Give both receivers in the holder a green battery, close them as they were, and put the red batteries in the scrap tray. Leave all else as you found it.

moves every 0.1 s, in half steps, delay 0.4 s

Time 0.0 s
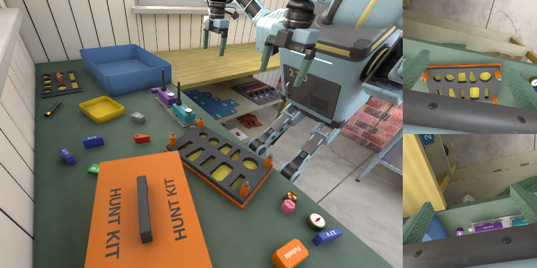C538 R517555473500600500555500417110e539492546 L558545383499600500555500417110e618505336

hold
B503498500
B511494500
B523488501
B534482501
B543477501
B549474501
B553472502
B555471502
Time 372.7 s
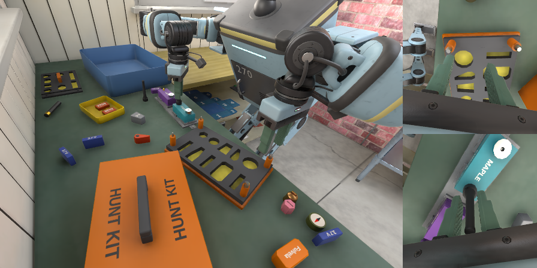C538 R484583416500600500502500400022e448533484 L545570335499600500417499444045e615537310

R500500500500396500500
R500500500500396500500
R500500500500398500500
R500500500500398500500e501500498
R500500500500398500500
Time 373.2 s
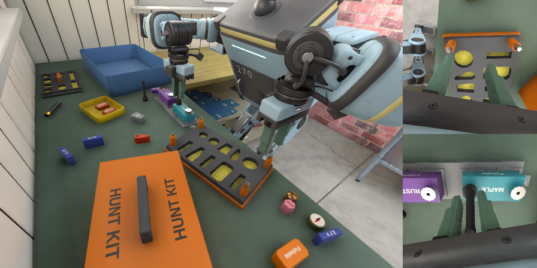C538 R484583416500600500584500446022e448535484 L545570335499600500417499444045e615537310

R500500500500398500500
R500500500500396500500
R501500498499396502500e501498498
R501500498499398502500
R500498500500398500500
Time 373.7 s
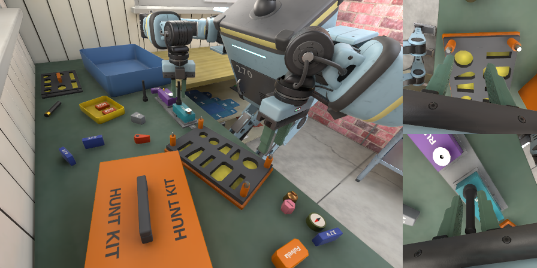C538 R484583416501600500592499540022e448536484 L545570334499600500417499444045e615537310

R500500500500396500500
R500500500500396500500
R500500500502398501500e500500496
R500500500500398500500
R500500500500396500500
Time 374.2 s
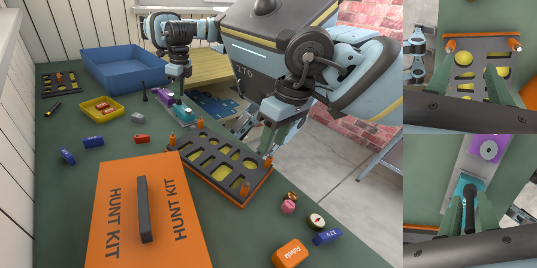C538 R484583416501600500518500598022e448537483 L545570334499600500417499444045e615537310

R500500500500396500500e500498500
R500500500500398500500
R500500500500398500500
R500500500500396500500
R500500500500396500500e500500500
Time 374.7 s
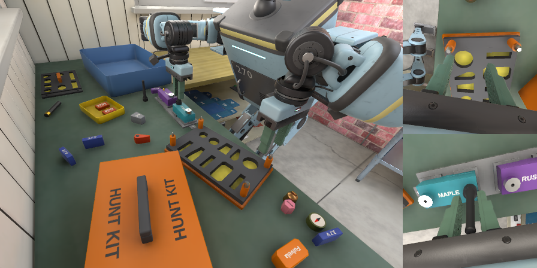C538 R484583416500600500428500569022e448538483 L545570334499600500417499444045e615537310

R500500500500404500500
R500500500500442500500
R500500500500480500500
hold
hold
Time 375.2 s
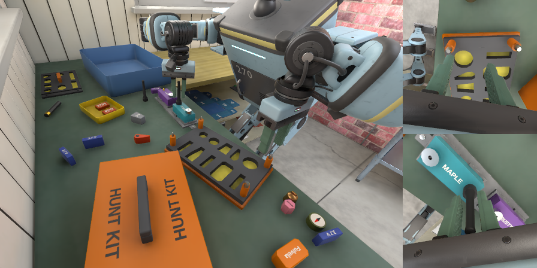C538 R484583416500600500402500479022e448539483 L545570335499600500417499444045e615537310

R500500500500500500478
hold
hold
hold
R500500500500508500500
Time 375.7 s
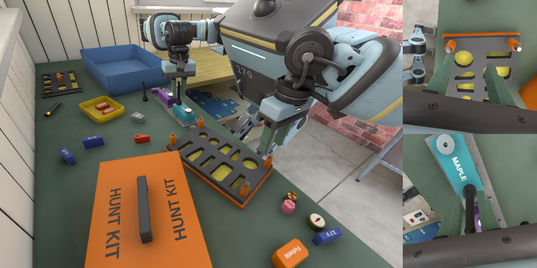C538 R484583416500600500408500462021e448539483 L545570335499600500417499444045e615537310

R500500500500544500500
R500500500500584500500
R500500500500600500500e500492500
R500500500500604500500
R500500500500604500500
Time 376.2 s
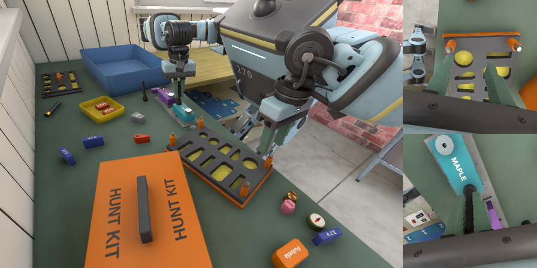C538 R484583416500600500403500476011e448539483 L545570335499600500417499444045e615537310

R500500500500604500500
R501500498500604500500e500494500
R501500498500604500500
R500500500500602500500
R500500500500602500500
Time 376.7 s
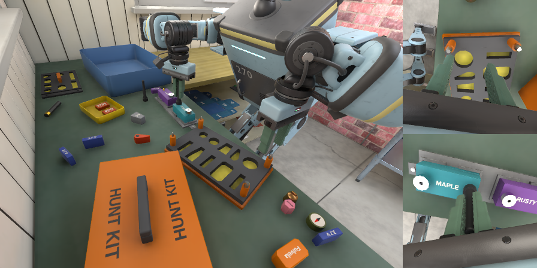C538 R484583416500600500426500567011e448538483 L545570335499600500417499444045e615537310

R500500500500604500500e499494502
R501500498500604500500
R501500498500604500500
R500500500500604500500e500494500
R500500500500604500500
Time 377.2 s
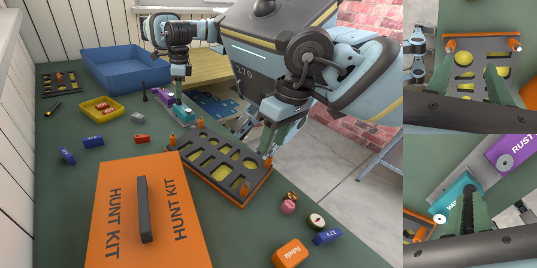C538 R484583416501600500515500599011e448537483 L545570335499600500417499444045e615537310

R502500501500604500500
R500500500500604500500
R501500498500604500500e500494500
R501500498500604500500
R500500500500602500500
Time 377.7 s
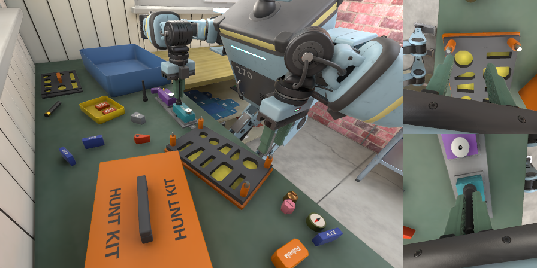C538 R484583416500600500591500542010e448536483 L545570334499600500417499444045e615538310

R500500500500602500500e501490503
R500500500500604500500
R500500500499604502500
R500502500499604502500
R500500500500604500500e499490502
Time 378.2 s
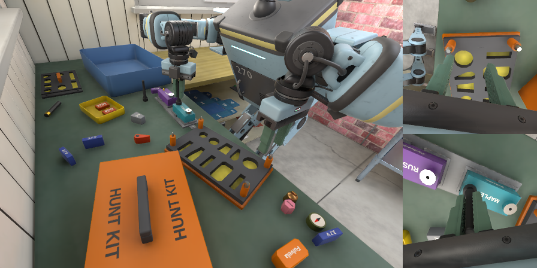C538 R484583416500600500585500448010e448535483 L545570335499600500417499444045e615537310

R500500500500604500500
R500500500500604500500
R500500500500604500500
R500500500500604500500
R500500500500596500500e500492500
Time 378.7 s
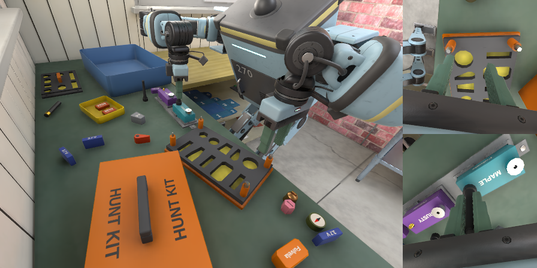C538 R484583416500600500503500400010e448533484 L545570335499600500417499444045e615537310

R500500500500560500500
hold
hold
hold
R500500500500500500512
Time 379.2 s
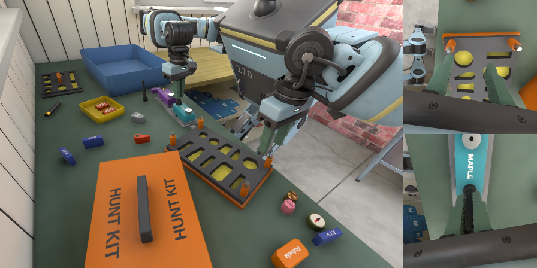C538 R484583416500600500427501432010e448532484 L545570335499600500417499444045e615537310

hold
hold
hold
R500500500500476500500
R500500500500434500500
R500500500500406500500
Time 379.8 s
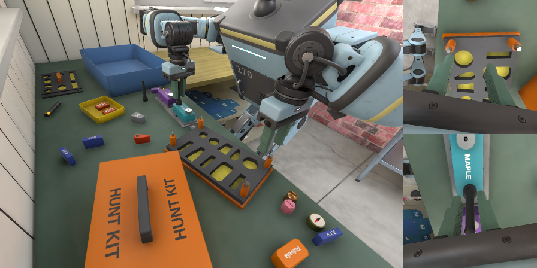C538 R484583416500600500426501433023e448532484 L545570335499600500417499444045e615537310

R500500500500398500500e500500500
R500500500500396500500
R500498500500396500500
R500500500500398500500
R500500500500398500500e500502500
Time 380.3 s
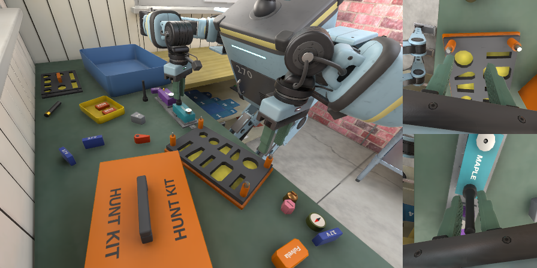C538 R484583416500600500470501405023e448533483 L545570335499600500417499444045e615537310

R500500500502396501500
R500500500502396501500
R500500500500396500500e500504500
R500500500500396500500
R500500500500396500500
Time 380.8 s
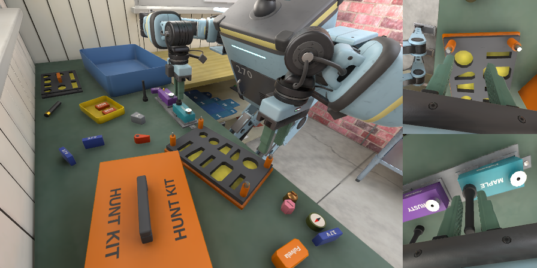C538 R484583416500600500563500422023e448534483 L545570335499600500417499444045e615537310

R500500500500396500500e499504502
R500500500500398500500
R500500500500398500500
R500500500500396500500e500502500
R500500500502396501500
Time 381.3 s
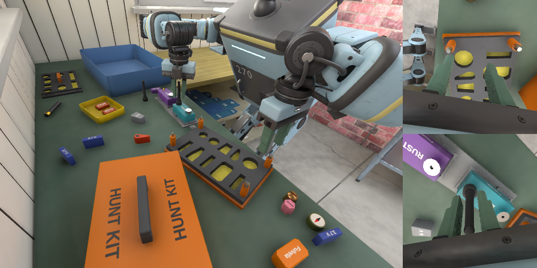C538 R484583416500600500599500510023e448536483 L545570335499600500417499444045e615537310

R500500500502396501500
R500500500500396500500e500502500
R500500500500398500500
R500498500500398500500
R500500500500396500500e502500501
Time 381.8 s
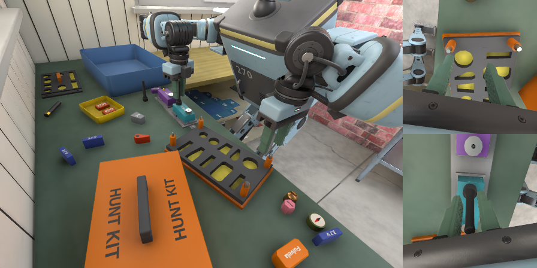C538 R484583416500600500547500588023e448537483 L545570335499600500417499444045e615538310

R500500500500396500500
R500500500500396500500
R500502500501396498500
R498500499500396500500
R500500500500396500500e498496499
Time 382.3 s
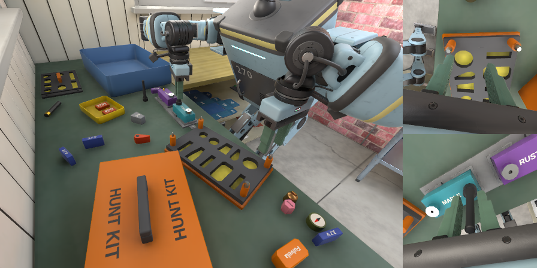C538 R484583416500600500452500588023e448537483 L545569334499600500417499444045e615536310

R502500501500398500500
R500498500500398500500
R498498499500420500500
R499502502500462500500
R500500500500490500500
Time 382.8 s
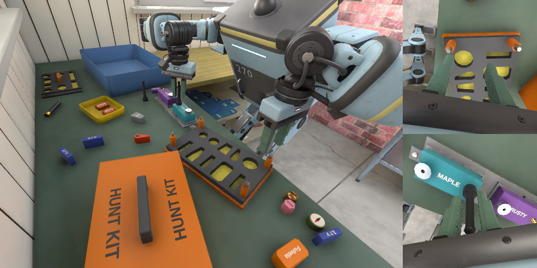C538 R484583416500600501400500508023e448538483 L545570335499600500417500444045e615538310

hold
hold
R500500500500502500478
hold
R500500500500500500500
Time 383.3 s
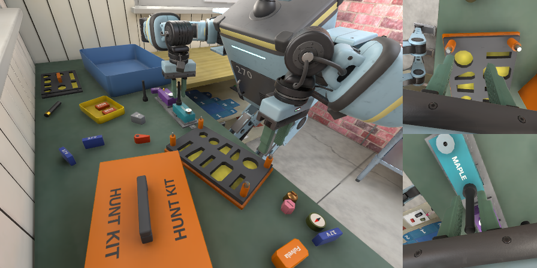C538 R484583416500600501407501462023e448539483 L545570335499600500417499444045e615538310

hold
hold
hold
R500500500500522500500
R500502500500564500500e501494503
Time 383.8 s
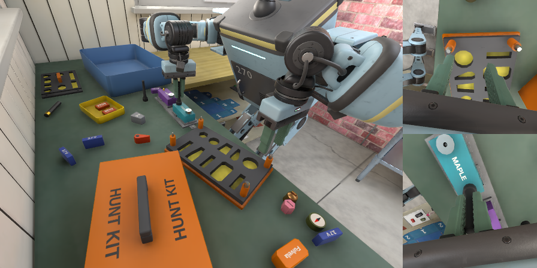C538 R484583416500600501407501463010e448539483 L545570335499600500417499444045e615538310

R500502500500592500500
R500502500500600500500
R500502500500600500500
R500502500500600500500e499494502
R500502500500600500500
R500502500500600500500
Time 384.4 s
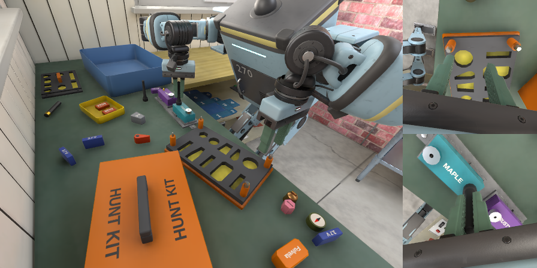C538 R484583416500600500401500513010e448538483 L545570335499600500417499444045e615537310

R500502500500600500500
R500504500500600500500e500494500
R500504500500600500500
R500504500500602500500
R500504500500602500500
